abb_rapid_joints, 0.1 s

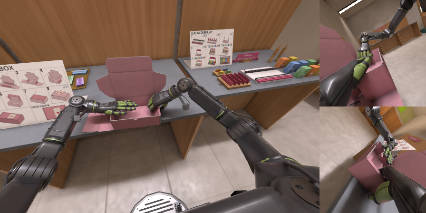R joints 50 33 -43 87 83 -69 -61, 545 -110 871, 27 12 -95, 1 99 13, 33, tips 15 31 125, 21 81 125, 4 76 125, -13 72 122, -28 67 109. L joints 51 21 -35 55 107 -87 -72, 526 85 864, -19 -50 -84, -4 86 -50, 29, tips 55 -104 74, 26 -141 100, 4 -154 102, -17 -145 98, -40 -127 80. Torso joints 385. Base. Camera 102 -18 1356, 68 -16 -71, -23 -97 0
T_ROB_R: MoveAbsJ [49.6,33.4,-42.9,86.5,83.0,-69.0,-61.1], vmax, fine, tool0;
T_ROB_R: g_MoveTo 32.7;
T_ROB_R: Set_thumb [15.1,31.0,124.6];
T_ROB_R: Set_index [21.2,81.0,125.4];
T_ROB_R: Set_middle [3.8,76.4,125.1];
T_ROB_R: Set_ring [-12.7,71.5,122.1];
T_ROB_R: Set_little [-28.1,67.1,109.3];
T_ROB_L: MoveAbsJ [50.9,21.5,-34.7,55.0,107.1,-87.0,-72.3], vmax, fine, tool0;
T_ROB_L: g_MoveTo 28.7;
T_ROB_L: Set_thumb [55.3,-103.8,74.5];
T_ROB_L: Set_index [26.1,-141.4,99.7];
T_ROB_L: Set_middle [3.9,-153.6,101.7];
T_ROB_L: Set_ring [-17.3,-144.6,98.0];
T_ROB_L: Set_little [-40.3,-126.9,80.0];
Set_torso [384.8];
Set_base [0.0,0.0,0.0];

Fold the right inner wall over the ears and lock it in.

T_ROB_R: MoveAbsJ [50.1,33.5,-43.1,86.0,83.3,-70.0,-61.2], vmax, fine, tool0;
T_ROB_R: g_MoveTo 29.3;
T_ROB_R: Set_thumb [15.2,35.0,124.6];
T_ROB_R: Set_index [20.5,80.5,125.5];
T_ROB_R: Set_middle [4.2,76.1,125.1];
T_ROB_R: Set_ring [-12.6,70.3,122.0];
T_ROB_R: Set_little [-27.4,66.5,109.1];
T_ROB_L: MoveAbsJ [51.0,21.3,-34.8,54.6,107.2,-87.1,-72.3], vmax, fine, tool0;
T_ROB_L: g_MoveTo 28.5;
T_ROB_L: Set_thumb [55.5,-103.8,74.4];
T_ROB_L: Set_index [26.3,-143.8,96.0];
T_ROB_L: Set_middle [3.9,-153.7,101.6];
T_ROB_L: Set_ring [-17.2,-144.7,97.8];
T_ROB_L: Set_little [-41.3,-129.3,73.3];
Set_base [0.0,0.1,0.0];
